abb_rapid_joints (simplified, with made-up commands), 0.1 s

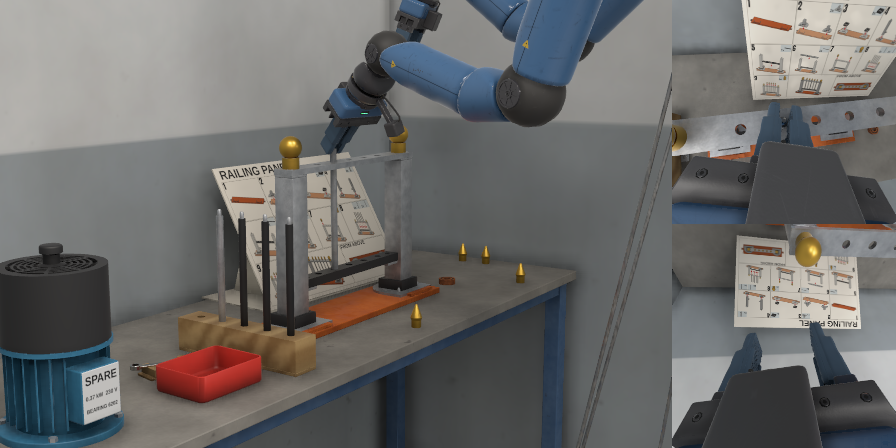R joints 1 40 88 6 -107 167, 696 -207 472, 37 9 -92, -25 97 0, 56. L joints -15 16 91 0 -63 1, 665 55 324, 67 -19 -72, -26 -97 1, 11. Torso joints 822. Base. Camera -434 1479 483, 60 -78 -17, -79 -61 -1
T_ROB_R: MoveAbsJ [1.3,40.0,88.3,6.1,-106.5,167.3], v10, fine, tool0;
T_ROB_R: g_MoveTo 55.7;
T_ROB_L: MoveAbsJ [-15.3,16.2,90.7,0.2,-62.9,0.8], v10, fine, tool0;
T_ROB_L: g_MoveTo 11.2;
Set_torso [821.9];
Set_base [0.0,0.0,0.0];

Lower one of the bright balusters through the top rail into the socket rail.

T_ROB_R: MoveAbsJ [1.4,40.0,88.3,6.2,-106.6,167.3], v10, fine, tool0;
T_ROB_L: MoveAbsJ [-15.2,15.9,89.4,0.3,-61.4,0.6], v60, fine, tool0;
T_ROB_L: g_MoveTo 0.0;
Set_base [0.0,-0.1,0.0];
